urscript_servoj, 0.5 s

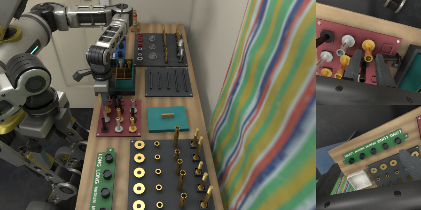R joints 128 68 -95 112 -65 112 -132, 342 -307 270, 0 0 -100, 0 100 0, 110. L joints 88 24 -89 119 -91 91 -73, 327 38 71, 0 0 -100, -21 98 0, 26. Torso joints 339. Base. Camera 619 -617 777, -9 68 -72, 99 17 4
servoj([2.2263, 1.1905, -1.6502, 1.9548, -1.1259, 1.9606, -2.2972]) # right
rq_move(0) # right
servoj([1.5399, 0.4249, -1.5562, 2.0737, -1.5942, 1.5853, -1.2822]) # left
rq_move(195) # left
set_torso([0.339])
set_base([0.000, 0.000, 0.0000])

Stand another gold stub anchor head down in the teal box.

servoj([1.5347, 0.4248, -1.5609, 2.0726, -1.6019, 1.5808, -1.2918]) # left
rq_move(237) # left
set_base([0.000, 0.000, -0.0001])
